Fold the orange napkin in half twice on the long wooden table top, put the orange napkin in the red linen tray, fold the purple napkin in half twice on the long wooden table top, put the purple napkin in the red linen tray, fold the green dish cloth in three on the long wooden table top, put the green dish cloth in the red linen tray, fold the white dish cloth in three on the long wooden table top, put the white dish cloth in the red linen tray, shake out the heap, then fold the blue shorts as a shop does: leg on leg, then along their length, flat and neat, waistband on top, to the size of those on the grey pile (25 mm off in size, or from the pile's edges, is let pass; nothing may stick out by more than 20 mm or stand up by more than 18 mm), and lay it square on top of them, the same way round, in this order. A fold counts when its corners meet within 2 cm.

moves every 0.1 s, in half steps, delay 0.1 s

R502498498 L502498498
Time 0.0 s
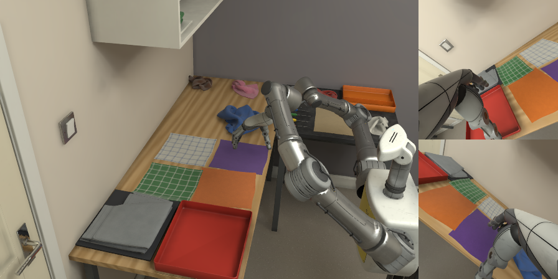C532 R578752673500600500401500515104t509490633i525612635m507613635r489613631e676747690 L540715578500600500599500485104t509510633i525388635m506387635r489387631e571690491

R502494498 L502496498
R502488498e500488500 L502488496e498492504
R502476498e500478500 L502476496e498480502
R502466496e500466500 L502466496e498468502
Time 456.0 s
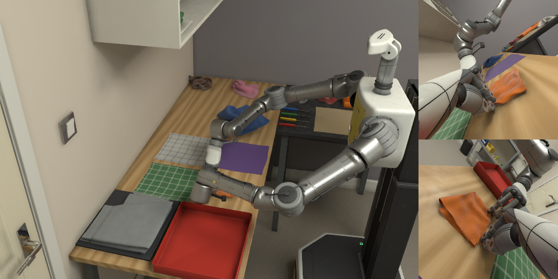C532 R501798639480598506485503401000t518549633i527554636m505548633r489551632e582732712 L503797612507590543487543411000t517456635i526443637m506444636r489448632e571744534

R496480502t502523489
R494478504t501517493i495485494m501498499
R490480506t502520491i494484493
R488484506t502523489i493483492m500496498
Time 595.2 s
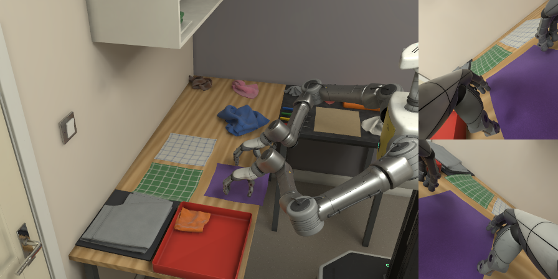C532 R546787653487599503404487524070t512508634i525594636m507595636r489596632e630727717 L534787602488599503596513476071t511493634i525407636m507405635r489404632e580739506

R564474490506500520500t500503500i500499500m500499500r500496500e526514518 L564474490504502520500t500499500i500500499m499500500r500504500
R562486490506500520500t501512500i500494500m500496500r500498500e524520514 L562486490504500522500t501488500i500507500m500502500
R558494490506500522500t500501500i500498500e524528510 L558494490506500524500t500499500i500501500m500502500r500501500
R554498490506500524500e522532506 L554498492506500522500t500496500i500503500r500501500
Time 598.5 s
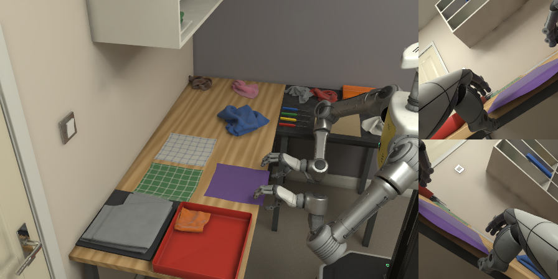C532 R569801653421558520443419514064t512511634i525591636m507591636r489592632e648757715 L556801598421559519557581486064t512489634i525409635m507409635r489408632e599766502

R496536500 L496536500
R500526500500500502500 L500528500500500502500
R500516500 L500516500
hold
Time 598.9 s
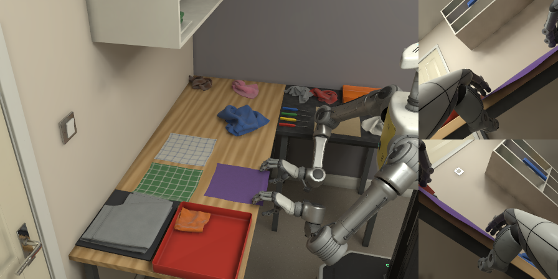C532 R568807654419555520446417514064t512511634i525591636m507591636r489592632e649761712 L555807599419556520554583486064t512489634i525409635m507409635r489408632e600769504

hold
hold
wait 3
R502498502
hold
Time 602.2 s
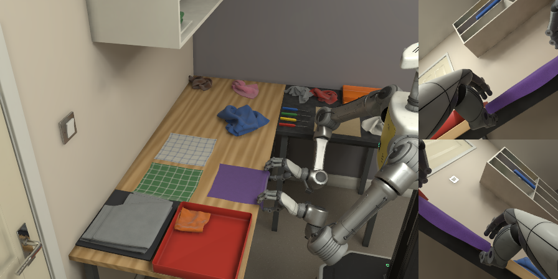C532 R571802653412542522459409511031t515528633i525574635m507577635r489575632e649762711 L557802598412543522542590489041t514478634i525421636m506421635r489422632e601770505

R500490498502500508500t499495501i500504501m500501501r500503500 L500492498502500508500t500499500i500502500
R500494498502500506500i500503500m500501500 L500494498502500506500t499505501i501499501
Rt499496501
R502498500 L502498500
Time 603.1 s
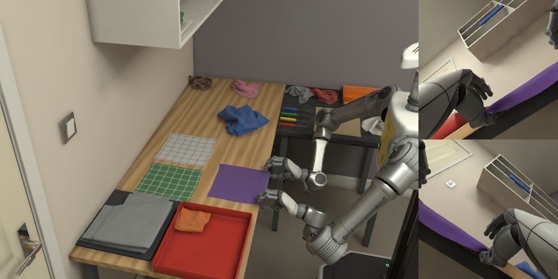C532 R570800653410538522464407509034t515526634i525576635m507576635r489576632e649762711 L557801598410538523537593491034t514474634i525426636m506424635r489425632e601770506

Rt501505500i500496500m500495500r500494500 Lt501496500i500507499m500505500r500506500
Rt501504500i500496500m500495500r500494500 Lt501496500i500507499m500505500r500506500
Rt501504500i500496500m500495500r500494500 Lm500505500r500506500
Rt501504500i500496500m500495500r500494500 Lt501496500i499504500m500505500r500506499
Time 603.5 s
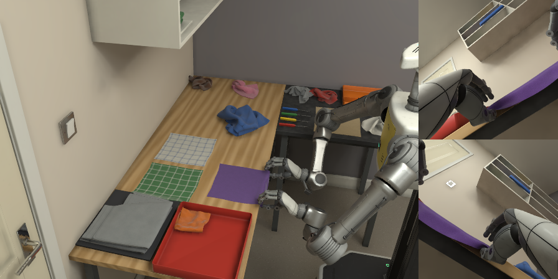C532 R570800653410538522464407509022t516532634i525571635m507569635r489568632e649762711 L557801598410538523537593491021t515469634i525434635m506431635r489433632e601770506

Rt501504500i500496500m500495500r500494500 Lt501496500i500504500m500505500r500506499
Rt501504500i500496500m500495500r500494500 Lm500505500r500506500
Rt501504500i500496500m500495500r500494500 Lt501496500i500504500m500505500
Rt501504500i500495500m500495500r500494500 Lt501496500i500504500m500505500r500505500
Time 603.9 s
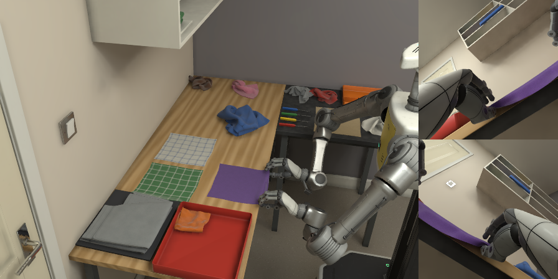C532 R570800653410538522464407509011t516537634i525566635m507563635r489560632e649762711 L557801598410538523537593491012t516465634i525439635m506437635r489440632e601770506

Rt501504500i500495500m500495500r500494500 Lt501496500i500504500m500505500r500506500
Rt501504500i500495500m500495500r500494499 Lt501496500i500504500m500505500r500506500
Rt501504500i500495500m500495500r500495499 Lt501496500i500504500m500505500r500505500
Rt501504500i500495500m500495500 Lt501496500i500505500m500505500
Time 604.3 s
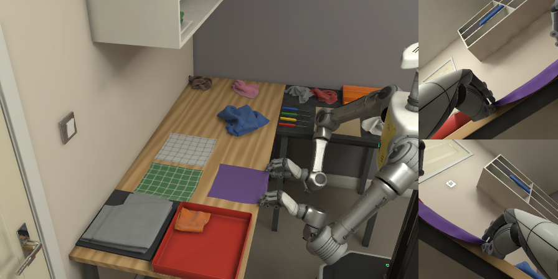C532 R570800653410538522464407509000t517542634i525560636m507557635r489553631e649762711 L557801598410538523537593491001t517460634i525443635m506443636r489447632e601770506

Rt501504500i500495500m500495500 Lt501496501i500505500m500505500
Rt501505500i500494500m500495500 Lt501495500i499505499m500505499r500501500
Rt501506500i500493499 Lt501494500
Rt501508498i499495498m499496498 Lt501495499m500503499
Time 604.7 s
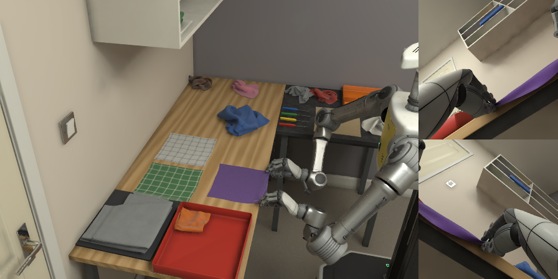C532 R570800653410538522464407509000t517542636i526556636m507554637r489552631e649762711 L557800598410538523537593491000t517460636i525447635m507446636r489448632e601770506

Rt502520493i497489496m499492496 Lt502484495i498508497m499506497
Rt504531487i495484493m499489494 Lt503474489i496513494m499509495
Rt505535484i495482492m499489494 Lt504467485i495517492m499511494
Rt504535485 Lt504469486
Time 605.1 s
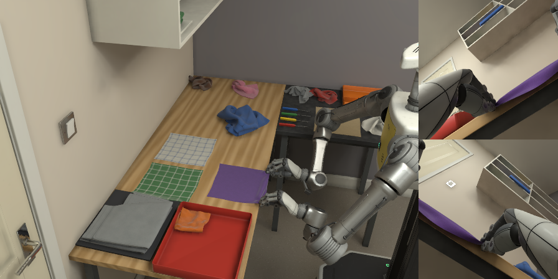C532 R570800653410538522464407509000t517543636i527552635m507553636r489552631e649762711 L557800598410538523537593491000t517456635i524447635m507446636r489449632e601770506

Rt504534485i494485493 Lt504470486
Rt504533485 Lt504470486
Rt504532485 Lt504470486
Rt504532485i497481491 Lt504470486
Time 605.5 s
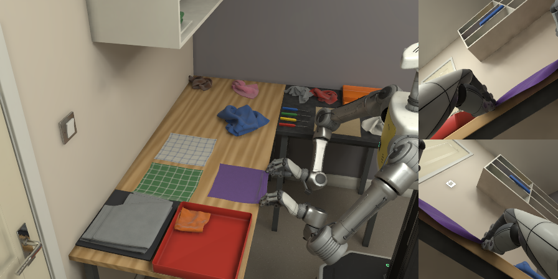C532 R570800653410538522464407509000t518545635i523556636m506553636r489552631e649762711 L557800598410538523537593491000t517456635i525448635m507447636r489449632e601770506

Rt504531485 Lt504470486
Rt504531485 Lt504470486
Rt504531485 Lt504470486
Rt504531485 Lt504470486
Rt504531486 Lt504470486
Rt504531486 Lt504470486
Rt504531485 Lt504470486
Rt504531485 Lt504470486
Rt504531485 Lt504470486
Rt504531485 Lt504470486
Rt504531485 Lt504470486
Rt504531485 Lt504470486
R500498500t504531485 L498498500t504470486
R500494500500500498500t504531485 L498494500500500498500t504470486
R498488500498500492500t504531485 L496488500498500492500t504470486
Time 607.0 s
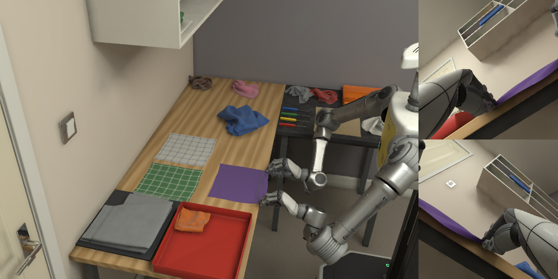C532 R570800653410538522463408509000t518546635i523557636m506553636r489552631e649762711 L557800598411539523537592491000t517456635i525448635m507447636r489449632e601770505

R496482500496500486500t504531485 L494482500496500488500t504470486
R494476502496500484500t504531485 L492476502496500484500t504470486
R490474504496500480500t504531485e490468520 L488472502496498480500t504470486
R488474504496500478500t504531485e488464520 L486472502494498478500t504470486
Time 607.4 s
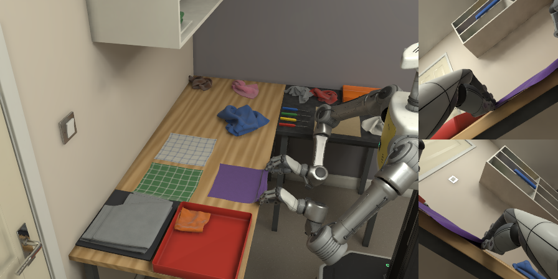C532 R569796654416549521452413512000t518546635i523557636m506553636r489552631e648757715 L556797598416550521548587488000t518455635i525448635m507447636r489449632e599767503

R488472504494500476500t504530486 L486472504494500478500t503471486
R488472502494500476500t504530486i497479491 L486472504494500476500t503471486e480472492
R486472504494500478500t504530486 L484472502494500476500t503471487e478470494
R482472504494500478500t504530486 L482472504496500478500t503471487e478472496
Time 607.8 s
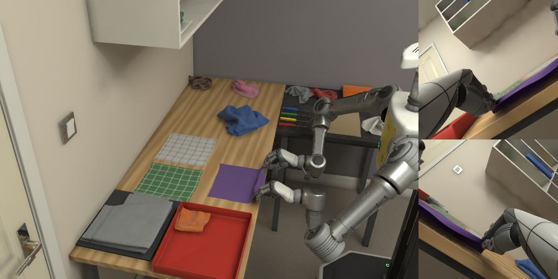C532 R566792654426564518438423516000t518546635i525557637m506553636r489552631e647750719 L552792599426565518563576484000t518455634i525448635m507447636r489449632e595761501

R480474506494500476500t504530486 L480474504496500478500t503471487e478472498
R478474504496500476500t504530486 L478474504494500476500t503471487
R478478504496500478500t504530486 L480478506494500478500t503471487
R480480504496500482500t504530486 L480480506496500482500t503472487
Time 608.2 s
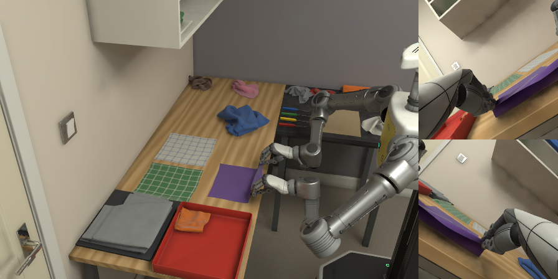C532 R561788656438577516426436519000t518546635i525558637m506553636r489552631e644743721 L548788600438577515575564481000t518455635i525447635m507447636r489449632e591756501

R484484504496500486500t504530486 L484484504496500486500t503472487
R488486504498500490500t504530486 L488486502498500490500t503472487
R496492500498500494500t504530486 L496492500498500494500t503472487
Rt504530486e494490500 Lt503472487
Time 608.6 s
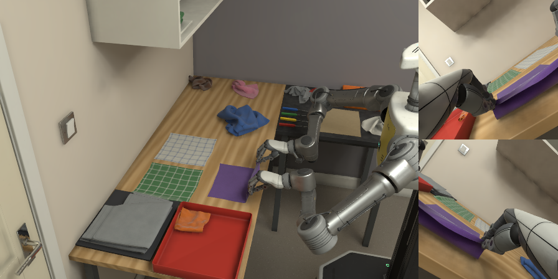C532 R559786656444582514421443520000t518546635i525558637m506553636r489552631e643739722 L545786601444582514579557480000t518455635i525447635m507447636r489449632e589753501

Rt504530486 Lt503472487
Rt504530486 Lt503472487
R502500500t504530486 Lt503472487
Rt504530486 Lt503472487
R502500500t504530486 Lt503472487
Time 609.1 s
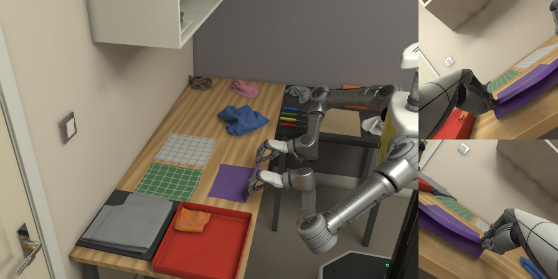C532 R559786656444582514421443520000t518547635i525558637m506553636r489552631e642738722 L545786601444582514580557480000t518455635i525447635m507447636r489449632e589752501

Rt504530486 Lt503472487
Rt504530486 Lt503472487
R502498500t504530486 Lt503472487
Rt504530486 Lt503472487
Rt504530486 Lt503472487
Rt504530486 Lt503472487
R500498500t504530486 Lt503472487
R498494500500500498500t504530486 L498494500500500498500t503472487
R494488502498500494500t504530486 L492488502500500494500t503472487
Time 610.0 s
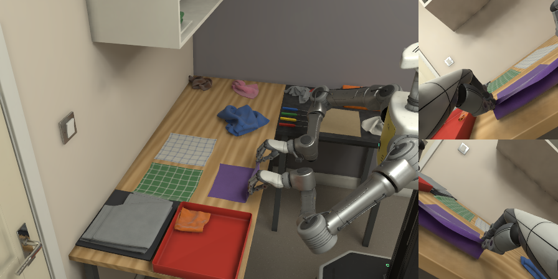C532 R559786656445582514420443520000t518547635i525558637m506553636r489552631e642738722 L545785601445582514580557480000t518455635i525447635m507447636r489449632e588752501

R488482504498500488500t504530486 L486482502498500488500t503472487
R482476506496500484500t504530486 L482478502496500484500t503472487e478466504
R476472506496500482500t504530486 L476474504494500482500t503472487
R474474506496500480500t504530486 L474472506494500480500t503472487
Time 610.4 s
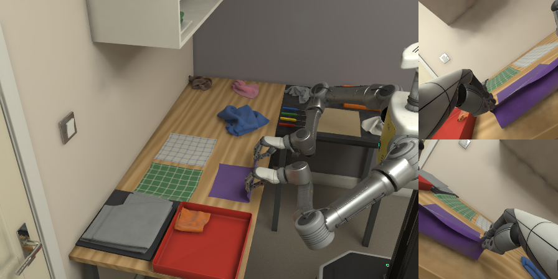C532 R555782658454588512415453522000t518547635i525558637m506553636r489552631e640732723 L541782602454588511585547479000t518455635i525447635m507447636r489449632e584746502

R474476506494500480500t504530486 L474476504494500478500t503472487
R474478508494500478500t504529486e478452498 L474478504494500478500t503472487
R474480506496500478500t503529486 L472482506496500480500t503472487
R474484506496500478500t503529486 L472486506496500480500t503472487
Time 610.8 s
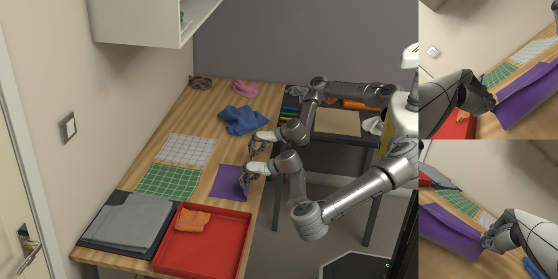C532 R549778659468595508408467523000t518547635i525558637m506553636r489551631e636723723 L536778603469595508592532477000t518455634i525447635m507447636r489449632e580739504

R474490508494500478500t503529486 L474490504494500478500t503472487
R474490508494500478500t503529486 L476488506494500478500t503472487e480464516
R474490508496500480500t503529486 L474490506496500478500t503472487e480462520
R474492506496500480500t503529486 L472492506496500478500t503472487e484470520
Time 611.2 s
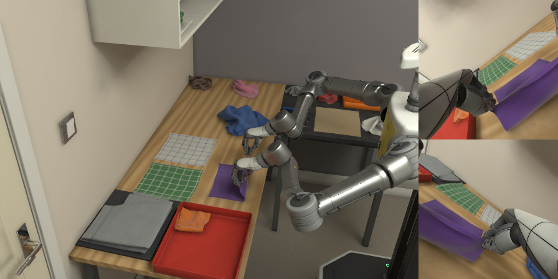C532 R544777660484599504404484524000t518547634i525558637m506553636r489551631e632716722 L531777605485599504596516476000t518455634i525447635m507447636r489449632e576732508

R472498506494500478500t503529486 L470498506494500480500t503472487e486478524
R468504508494500478500t503529486 L470504506494500480500t503472487e486480528
R468510508496500480500t503529486 L470512506496500480500t503472487
R472514506496500484500t503529486 L472516506496500482500t503472487
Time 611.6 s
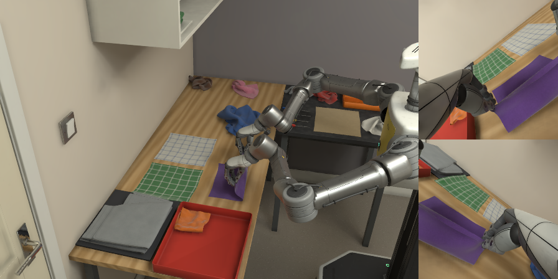C532 R538778662500600500403500524000t518547634i525558637m506553636r489551631e626711718 L524778606500600500597500476000t518454634i525447635m507447636r489449632e574728513

R478514504496500488500t503529486 L476514504496500486500t503472487
R484512504498500490500t503529486 L484510502498500490500t503472487
R492506502t503529486 L494506502t503472487
Rt503529486 L498502500t503472487
